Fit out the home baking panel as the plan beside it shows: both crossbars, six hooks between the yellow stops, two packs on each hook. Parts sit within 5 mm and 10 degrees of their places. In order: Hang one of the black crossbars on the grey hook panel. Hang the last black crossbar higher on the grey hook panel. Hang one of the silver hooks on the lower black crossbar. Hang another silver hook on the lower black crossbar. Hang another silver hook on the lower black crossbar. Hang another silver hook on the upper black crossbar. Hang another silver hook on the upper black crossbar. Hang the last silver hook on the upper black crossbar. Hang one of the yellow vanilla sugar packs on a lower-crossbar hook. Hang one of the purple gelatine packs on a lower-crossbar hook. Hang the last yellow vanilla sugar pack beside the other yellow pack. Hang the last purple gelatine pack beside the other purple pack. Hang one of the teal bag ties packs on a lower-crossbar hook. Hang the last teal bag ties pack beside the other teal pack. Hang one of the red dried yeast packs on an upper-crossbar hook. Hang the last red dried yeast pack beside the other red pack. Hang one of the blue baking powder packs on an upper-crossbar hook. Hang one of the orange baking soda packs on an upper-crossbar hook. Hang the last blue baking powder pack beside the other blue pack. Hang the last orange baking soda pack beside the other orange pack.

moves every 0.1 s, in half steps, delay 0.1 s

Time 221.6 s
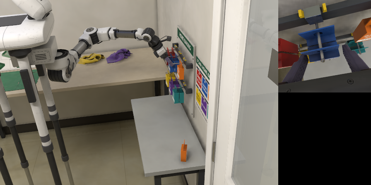C528 R539684674557582507512500401074e419642697

hold
R479496496e482486504
R459494491500498500500
R451496480494490503500
R461502460486482504500
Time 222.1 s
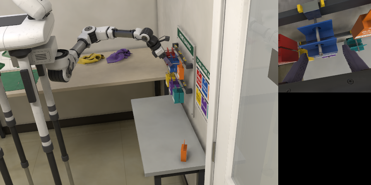C528 R535684673557582507512500401074e415639698

R482512432479468507500
R501520409471454510500e549486474
R512524396467446510500e568488464
R511524392467444510500e572492459
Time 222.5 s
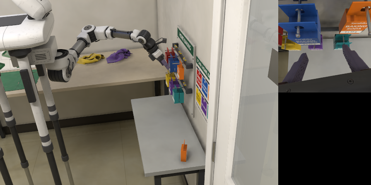C528 R530685663553584507529490405074e418637696

R511524392467442512500e577498453
R511526392467440512500e576502449
R512530394469438512500e574506445
R512534394471438511500e574510441
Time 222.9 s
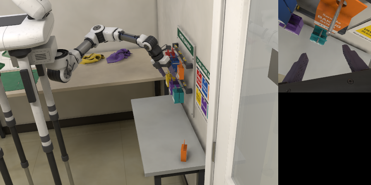C528 R534691638543590506569471433074e434637687

R512538396473438511500e573516437
R512542396475436511500e571522433
R510550400477436511500e566524430
R509554402477436511500e562528428
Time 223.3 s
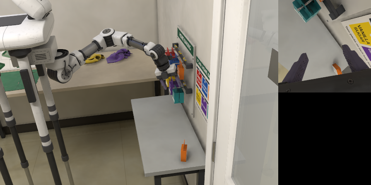C528 R536699616533594504592468476074e449640674

R509558404479434513500e558536427
R509560406481434512500e553536423
R509566410483434512500
R508568412485436512500
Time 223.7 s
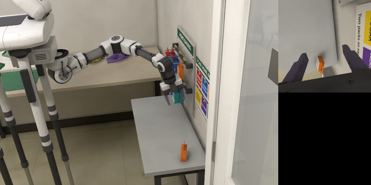C528 R539711596523597503594477525074e461646659

R508570412487436512500
R510570412489434511500e534548409
R508570412490434513500e527542404
R508568412491434513500
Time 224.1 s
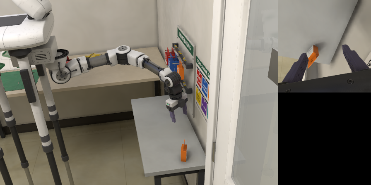C528 R541725578513599502574489567074e470657642

R508566416493436511500
R507562423495442511500
R505550439497454508500
R505534457499468506500
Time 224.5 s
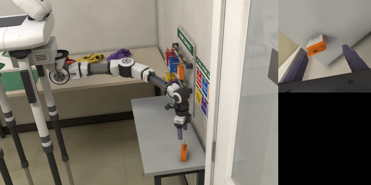C528 R542739561503600501537498593074e474667620

R503516477500482502500
hold
hold
hold
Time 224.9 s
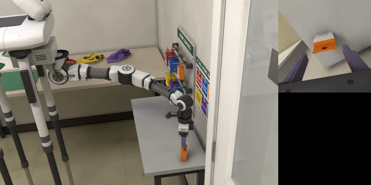C528 R543744555500600501522499598074e473671611

R500520500498502500500
R500542500
R500560500e494526487
R500560500
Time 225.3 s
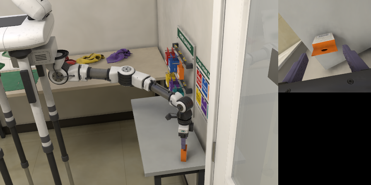C528 R543748555500600500523500597074e473673611

R498554500
R500542500
R502522500
hold
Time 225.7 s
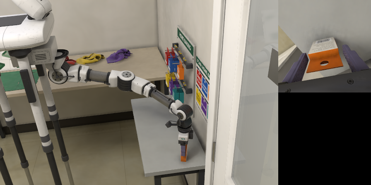C528 R543759555500600500523500597074e472679607

R500500500
R500500500500500500479
hold
hold
hold
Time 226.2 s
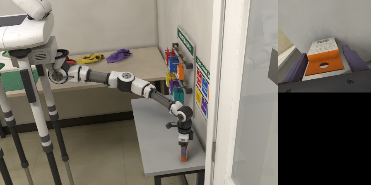C528 R543760555500600500523500597069e472679607

hold
hold
R498500500500500500497
hold
hold
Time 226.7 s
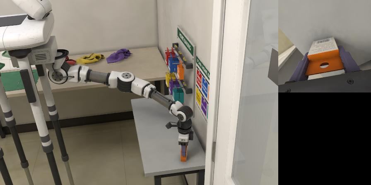C528 R543760555500600500523500597055e472679607

hold
R500480502
R498462504500504500500
R494458519500518500500
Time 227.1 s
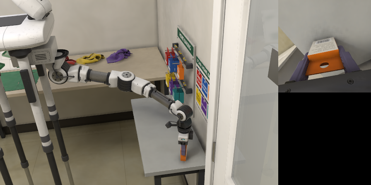C528 R543757555500600500523500597055e472679608

R486470538500534500500
R477486561500554500500e503478592
R471494578500570500500e498476603
R464498589500580500500
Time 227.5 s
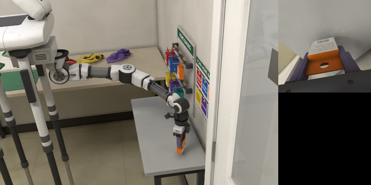C528 R539752564501600500550500586055e473674621

R464498589500584500500
R464498591500584502500e478490599
R464498591500584502500e475486592
R463498593500584500500e469486592
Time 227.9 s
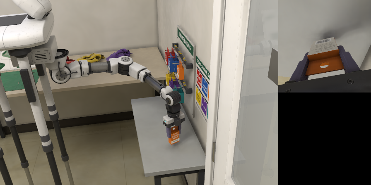C528 R532751583501600500590499543055e469671643

R462500591500584500500e466490587
R464498591500584500500e463490581
R464498591500584502500e461488575
R464496591500584502500e454488574
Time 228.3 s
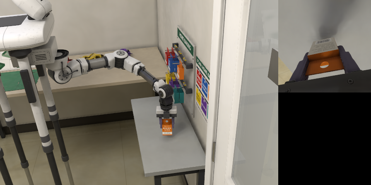C528 R524751602501600500599499484055e462668661

R464498589500582500500e452490570
R471504574500574500500e458494555
R478512555502562500500e472500536
R489526529500548500500e484508518
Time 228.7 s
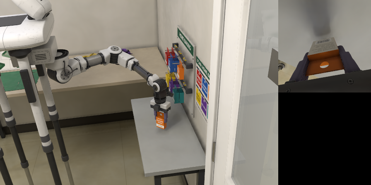C528 R517752619501600500576499435055e452666675

R495538511500536500500
R498536502500520500500
R500530500
R500516500
